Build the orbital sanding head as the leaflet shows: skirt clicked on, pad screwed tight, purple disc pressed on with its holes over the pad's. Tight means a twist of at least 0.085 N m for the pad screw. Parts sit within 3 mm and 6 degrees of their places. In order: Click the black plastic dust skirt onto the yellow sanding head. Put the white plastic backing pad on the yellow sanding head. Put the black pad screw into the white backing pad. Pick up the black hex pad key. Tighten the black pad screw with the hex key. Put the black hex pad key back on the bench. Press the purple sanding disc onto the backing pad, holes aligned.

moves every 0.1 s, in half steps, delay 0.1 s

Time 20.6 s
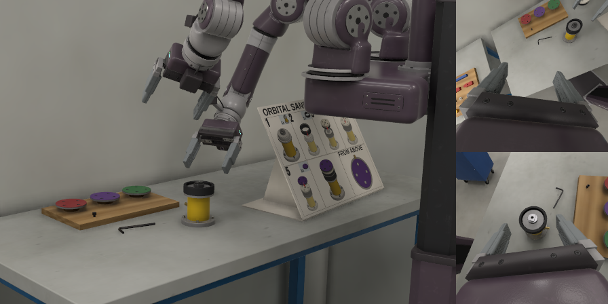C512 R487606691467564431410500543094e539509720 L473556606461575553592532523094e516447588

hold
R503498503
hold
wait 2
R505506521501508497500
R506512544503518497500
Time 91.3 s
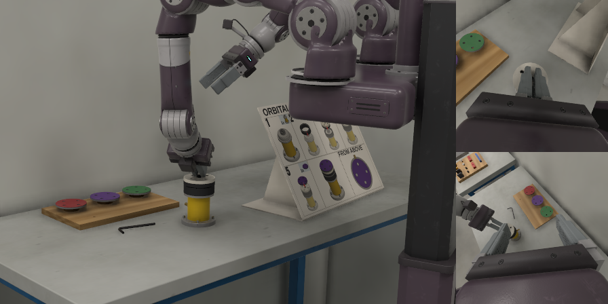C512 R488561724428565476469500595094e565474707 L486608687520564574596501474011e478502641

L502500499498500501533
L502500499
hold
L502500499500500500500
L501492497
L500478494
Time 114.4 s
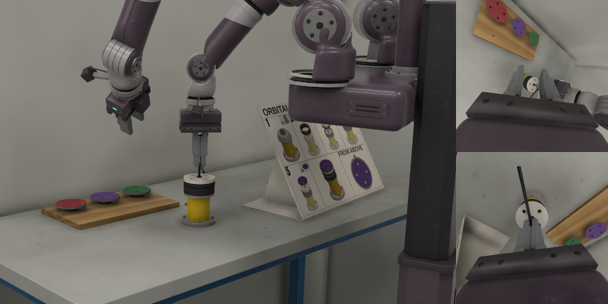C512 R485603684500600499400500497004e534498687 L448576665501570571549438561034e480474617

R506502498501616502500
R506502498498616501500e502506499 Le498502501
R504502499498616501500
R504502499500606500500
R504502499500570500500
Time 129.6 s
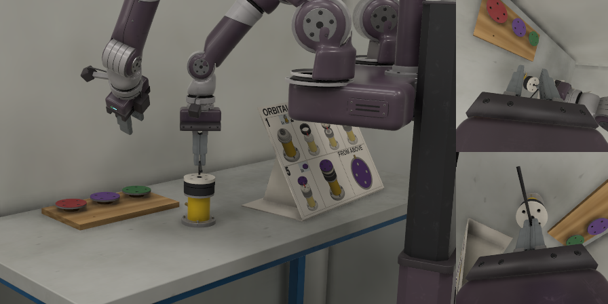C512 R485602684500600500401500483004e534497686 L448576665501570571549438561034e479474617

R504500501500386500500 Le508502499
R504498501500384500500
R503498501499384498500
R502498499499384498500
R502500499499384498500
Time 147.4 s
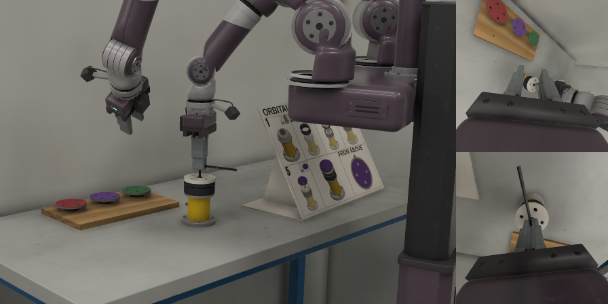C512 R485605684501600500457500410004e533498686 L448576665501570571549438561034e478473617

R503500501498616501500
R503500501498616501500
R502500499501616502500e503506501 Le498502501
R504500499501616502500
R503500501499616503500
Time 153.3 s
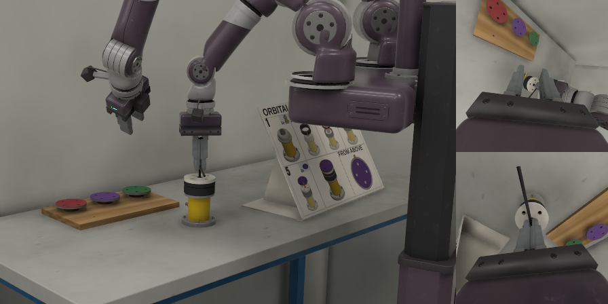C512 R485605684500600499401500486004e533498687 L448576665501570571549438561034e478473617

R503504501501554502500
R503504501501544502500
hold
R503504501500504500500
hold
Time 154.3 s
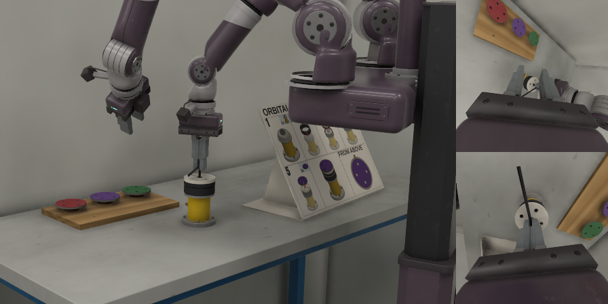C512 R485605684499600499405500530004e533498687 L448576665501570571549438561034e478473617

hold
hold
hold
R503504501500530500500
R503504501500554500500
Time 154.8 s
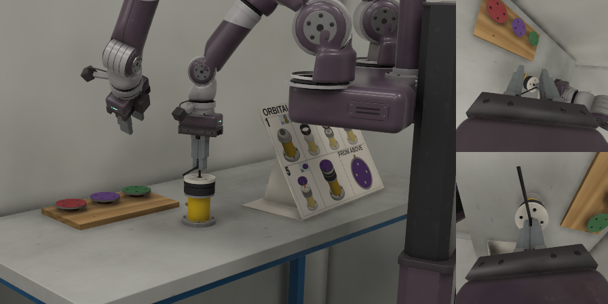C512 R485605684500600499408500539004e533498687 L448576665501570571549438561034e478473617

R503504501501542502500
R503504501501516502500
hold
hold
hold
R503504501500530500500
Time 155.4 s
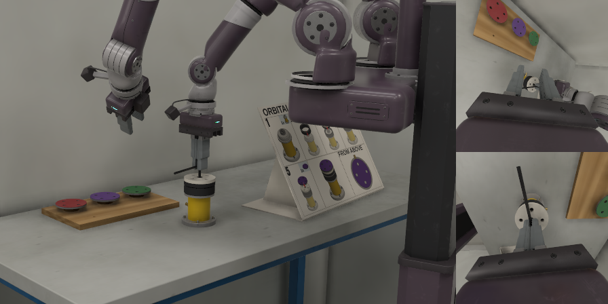C512 R485605684500600499420500560004e533498687 L448576665501570571549438561034e478473617

R503504501500554500500
R503504501500544500500
hold
hold
hold
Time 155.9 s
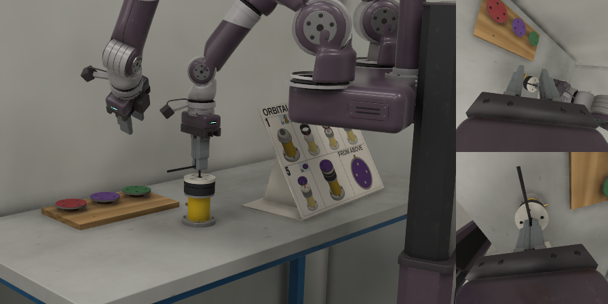C512 R485605684500600499438501579004e533497687 L448576665501570571549438561034e478473617

hold
R503504501501530502500e502506499
R503504501501554502500
R503504501501544502500
hold
hold
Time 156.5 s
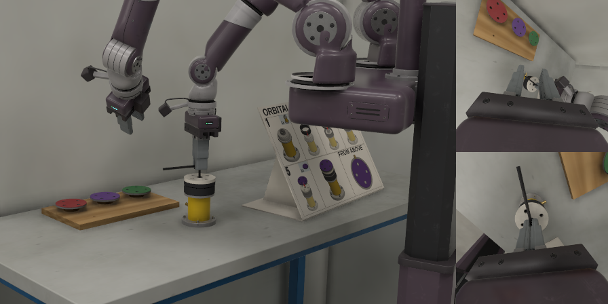C512 R485605684499600500461500592004e533498687 L448576665501570571549438561034e478473617

R503504501
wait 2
R503494501
R503484501
R503482501502490499500
R503486501500472500500
R504496501499436498500
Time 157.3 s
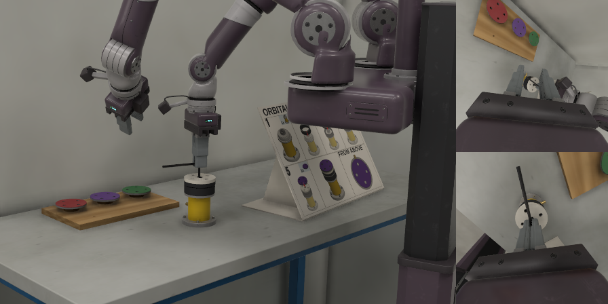C512 R485603684499600500459500591004e534496686 L448576665501570571549438561034e478473617

R503500501500406500500e501508502 Le496502501
R500502500500390500500
R500500500500386500500
R502500499500384500500
R504498499500386500500
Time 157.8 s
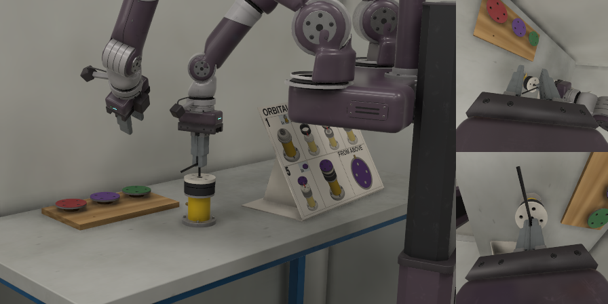C512 R485603684500600500406500533004e534496686 L448576665501570571549438561034e478473617

R504500499499384498500e500506500 Le498502501
R503500501499384498500
R503500501499386498500
R503498501500394500500
R502500499500430500500
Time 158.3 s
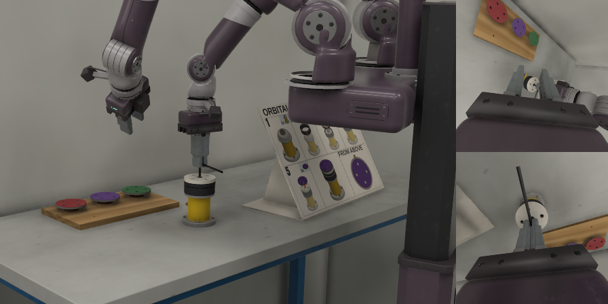C512 R485604684501600499423500436004e533497687 L448576665501570571549438561034e478473617

hold
hold
R504498501500500500500
hold
hold
R503502501
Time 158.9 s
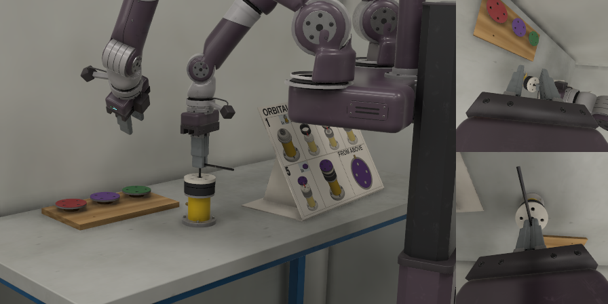C512 R485604684501600500447500415004e533497686 L448576665501570571549438561034e478473617

R503504501
R503504501501500502500
R504502499501504502500
R504504499500528500500
R504504501500550500500
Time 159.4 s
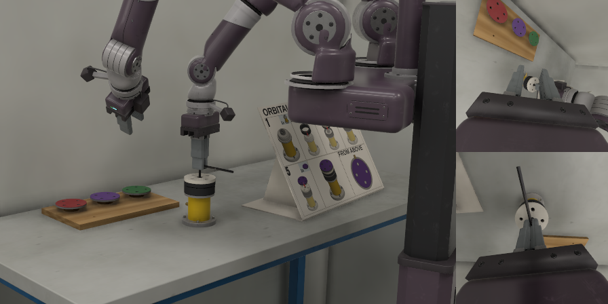C512 R485605684500600500444500417004e533497686 L448576665501570571549438561034e478473617

R504504501498542501500
hold
hold
hold
hold
R504504501500530500500
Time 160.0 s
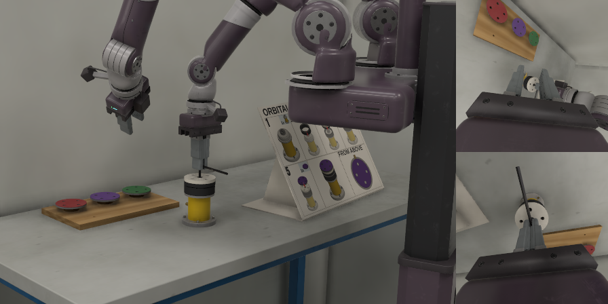C512 R485605684500600499427500432004e533497686 L448576665501570571549438561034e478473617

R504504501500554500500e502508499
R504504501500544500500
R504502501500520500500
hold
R503502501
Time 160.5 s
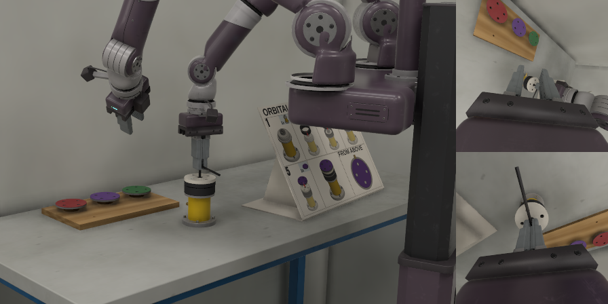C512 R485605684500600499412500453004e533498687 L448576665501570571549438561034e478473617

hold
hold
R503502501500514500500
R503502501500526500500
R503502501500522500500
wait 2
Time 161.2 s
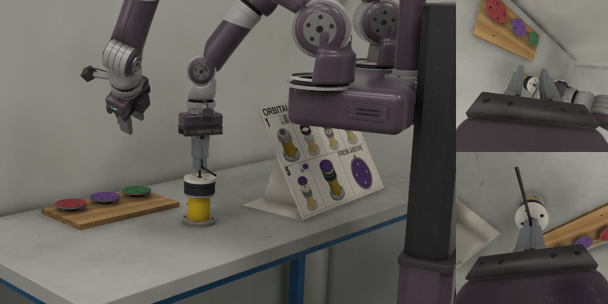C512 R485605684500600499407500463004e533498687 L448576665501570571549438561034e478473617

hold
hold
R504500501502496499500
R504498501502492499500
R504498501500492500500
hold
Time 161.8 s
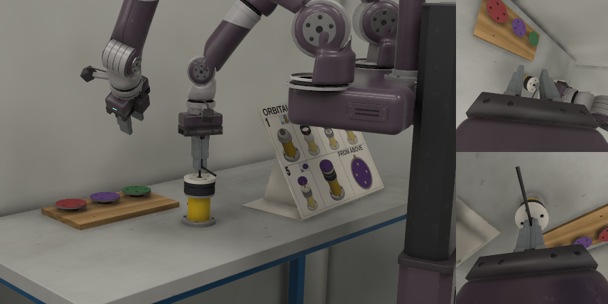C512 R485605684500600500408500460004e533498686 L448576665501570571549438561034e478473617

hold
R503484501
R503472501
R491460499496496508500
R477460493488490515500
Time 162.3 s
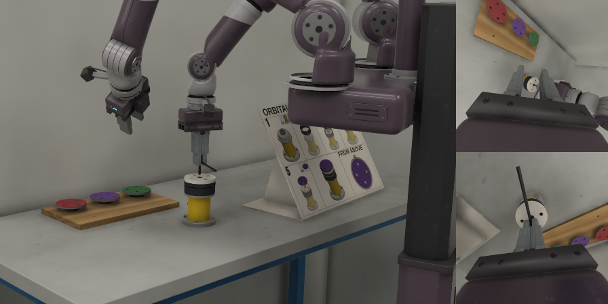C512 R485601684499600499409499459004e534496687 L448576665501570571549438561034e478473617

R448458484478482529500
R418456477468474542500e516504524 Le496502501
R403458474462468551500e512524530 Le494500502
R398460473459468554500e496536533 Le496498501
R401462474461468553500e486552532 Le498498501
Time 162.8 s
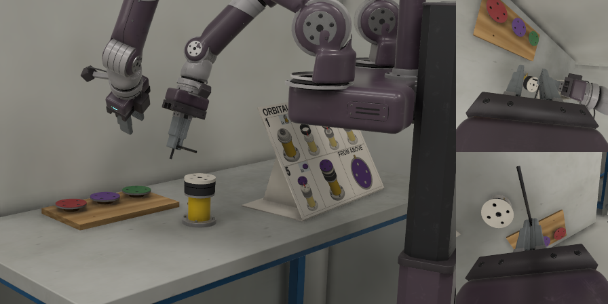C512 R467591679472592473425461446004e538494691 L448576665501570571549438561034e478473617

R406462477463470553500e483566531 Le499500503
R423468479468476544500e479564526 Le499500503
R439474482474482536500e475550521
R456478487483488525500e473532513 Le500504500
R470484491489492516500e472516510
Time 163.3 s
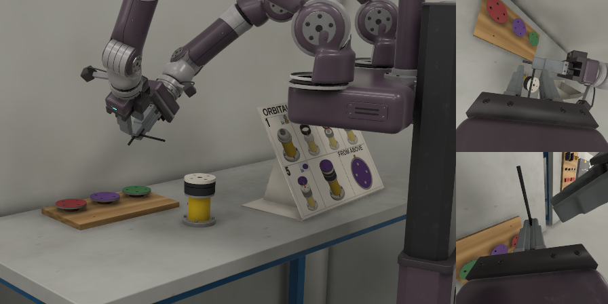C512 R446584673451566442458425449004e532507697 L448576665501570571549438561034e478473617

R482488496e479506507
Re491506503
hold
hold
hold
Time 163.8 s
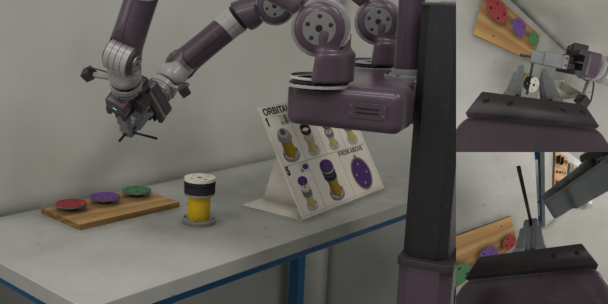C512 R442582672450561439463421451004e529509699 L448576665501570571549438561034e478473617

L508508506500500500490
L513516513
L513518515501500502500
L513514513
L511512509
L509510508
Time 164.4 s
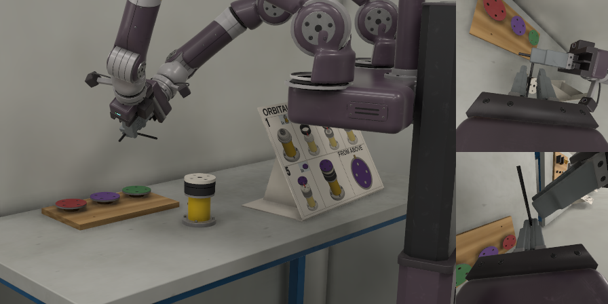C512 R442582672450561439463421451004e529509698 L450580668500570571550438561024e477475619

L506506504
R502498499 L505502503
hold
L504498501500502500500
hold
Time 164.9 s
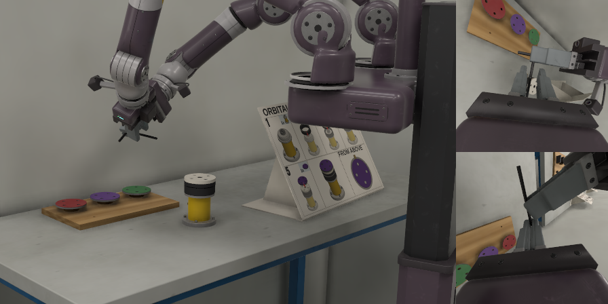C512 R442582672450561439463421451004e529509698 L451582669500570571550438561024e476477620

hold
L503498501500500500476
hold
hold
hold
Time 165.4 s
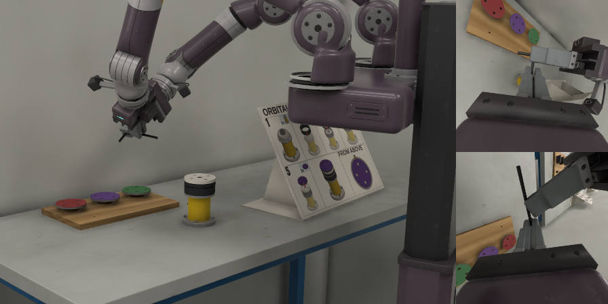C512 R442582672450561439463421451005e529509698 L451582669501570571550438560005e476477620

hold
hold
R503498501500500500531
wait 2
R504498499 L502498499
R508492506
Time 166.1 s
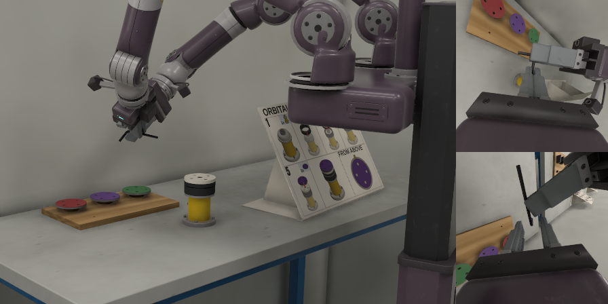C512 R442582672450561439463421451035e529509699 L451581669501570571550438560005e476477620

R518480517
R526470527
R529468528
R523474524
hold
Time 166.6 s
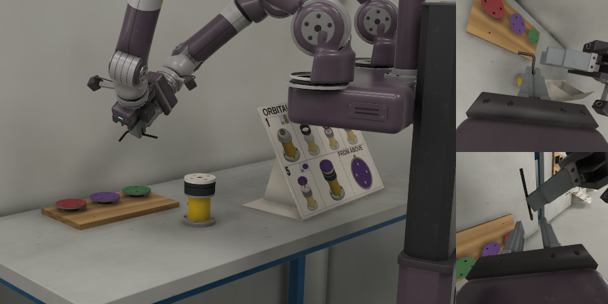C512 R446577677449561439463421451035e532504700 L451581669501570572550438560005e476477620

hold
hold
hold
R513492519500504500500 L503520501488488496500
R523486539500508500500 L501542504474478492500
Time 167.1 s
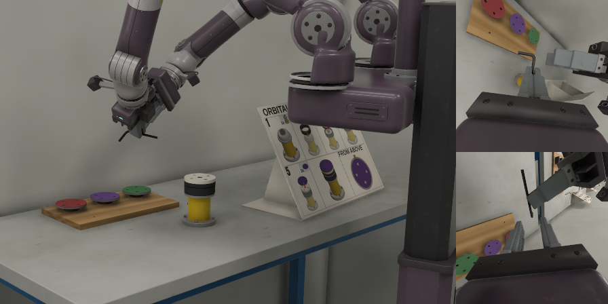C512 R447576678450561439463421451035e533503701 L451582669501570571550438560005e476477620

R534480558500514500500 L500560506465468491500
R540478569500516500500 L498570507460460492500
R546474582500520500500e534454527 L496582506454450494500e508512542
R551472588500522500500e530444532 L495586504453444497500
R547472583500520500500e529450528 L495576504458446501500e514528554
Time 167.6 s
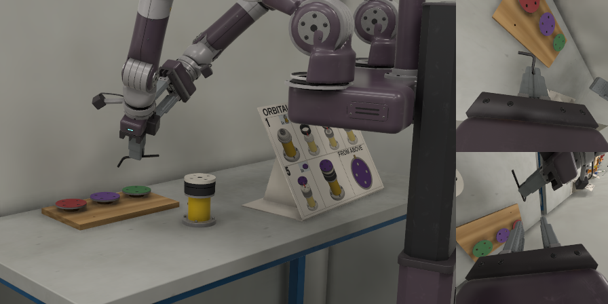C512 R455571693442561446458421456035e541496706 L450598670490588546524457587005e478482633

R540478569500516500500 L496562501466454505500
R536478562500516500500 L498558501470458506500
R536480562499516498500 L503560501471458508500
R539478565501516497500e522470520 L502558499471456514500e568600521
R539478565502516499500e518466521 L500556500472456518500
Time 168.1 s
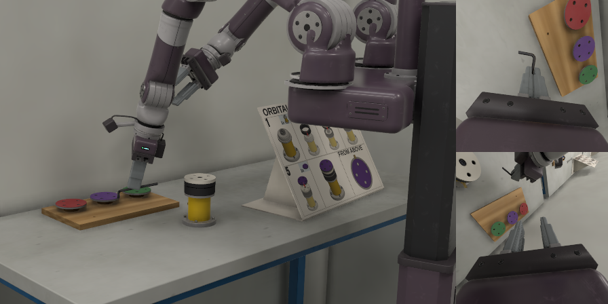C512 R465566712434561456451420464035e549487711 L448616670476596510486486598005e488498645

R532482559500516500500 L494550502477460520500
R525486549499512498500 L495544504483468518500
R522486539500508500500 L498538501488478515500
R519490525 L500532500492486509500
R510494511502502499500 L502526499
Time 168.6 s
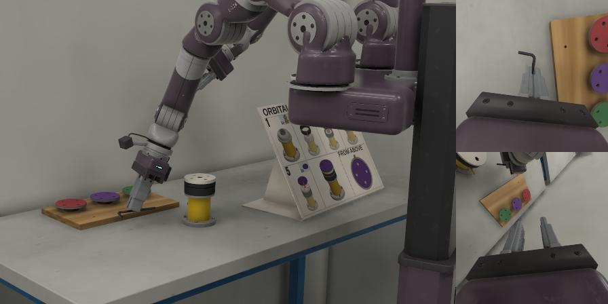C512 R473561727429561464447421470035e554481715 L448629671464591482457500590005e496519652

R503496503 L502522499
L501518497
L501516497
L500512500
L502512499
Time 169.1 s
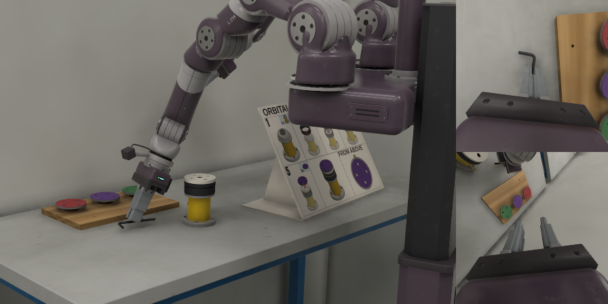C512 R474561729429561465447421470035e555481715 L448635671463591480454501589005e497526653

L501508497
L501506497
L501502497
L502500499
hold
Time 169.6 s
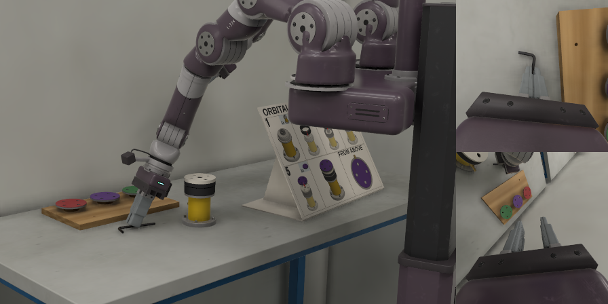C512 R474561729429561465447421470035e555481715 L448638671463591480454501589005e497528653

hold
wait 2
R501498496 L499498496
hold
R501498496 L499498496
hold
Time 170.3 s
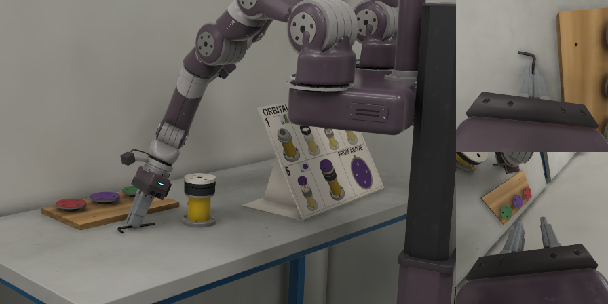C512 R474561728429561465447421470035e555481715 L447638671463591480454501589005e497529653

hold
hold
L501500497
L501502497
hold
hold
L501504497
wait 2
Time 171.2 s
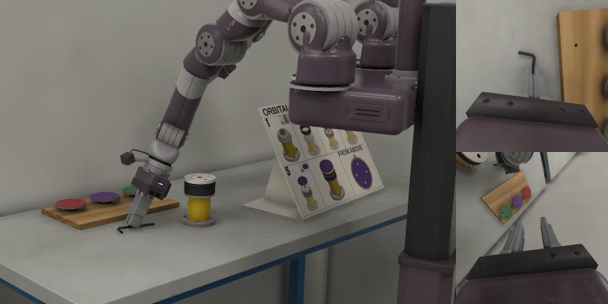C512 R474561728429561465447421470035e555481715 L447638671463591480454501589005e496529653

L501504497500500500540
L501504497500500500540
L503504497500500500540
L506504492500500500513
hold
hold
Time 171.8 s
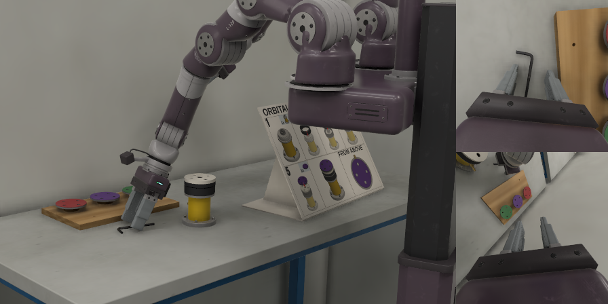C512 R474561729429561465447421470035e555481715 L447638672462590480454500589055e497529654

L506496492
L504480492
L501462497
L506452500
L509438503
